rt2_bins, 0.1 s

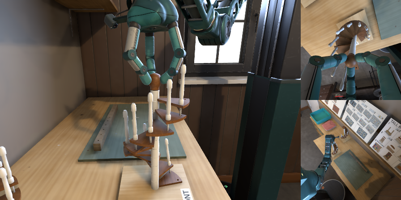R 453 435 281, -4 13 -99, -81 -59 -4, 20, tips 0 -19 150, 16 9 150, -16 9 150. Base. Camera 473 779 337, -3 -96 -28, -100 3 -1

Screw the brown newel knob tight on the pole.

0 128 128 128 128 128 113 246 128 128 128 128 128 128 128 128 128 128 128 128
